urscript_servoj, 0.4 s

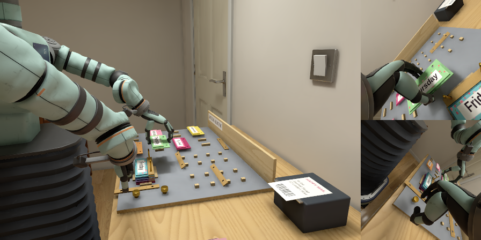R joints 40 97 -77 127 120 -25 -63, 292 -293 74, 6 1 -100, 21 98 2, 15, tips 14 20 90, 14 59 92, 5 36 62. L joints 68 17 -75 101 62 -109 123, 423 -73 102, 0 0 -100, -99 11 0, 55, tips 13 -6 104, 18 -73 105, 3 -73 105. Torso joints 292. Base. Camera 271 -861 392, 27 93 -27, 96 -29 -4
servoj([0.6971, 1.6862, -1.3417, 2.2089, 2.1018, -0.4320, -1.0986]) # right
rq_move(207) # right
set_thumb([0.014, 0.020, 0.090]) # right
set_index([0.014, 0.059, 0.092]) # right
set_middle([0.005, 0.036, 0.062]) # right
servoj([1.1853, 0.2909, -1.3162, 1.7588, 1.0871, -1.9078, 2.1539]) # left
rq_move(82) # left
set_thumb([0.013, -0.006, 0.104]) # left
set_index([0.018, -0.073, 0.105]) # left
set_middle([0.003, -0.073, 0.105]) # left
set_torso([0.292])
set_base([0.000, 0.000, 0.0000])

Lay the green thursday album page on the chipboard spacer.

servoj([0.6515, 1.6720, -1.3055, 2.1551, 2.2543, -0.5272, -1.3004]) # right
rq_move(208) # right
set_index([0.014, 0.059, 0.091]) # right
servoj([1.1849, 0.2926, -1.3160, 1.7603, 1.0867, -1.9073, 2.1535]) # left
rq_move(129) # left
set_thumb([0.013, -0.011, 0.104]) # left
set_index([0.018, -0.070, 0.105]) # left
set_middle([0.003, -0.072, 0.105]) # left
set_base([0.000, 0.000, 0.0002])
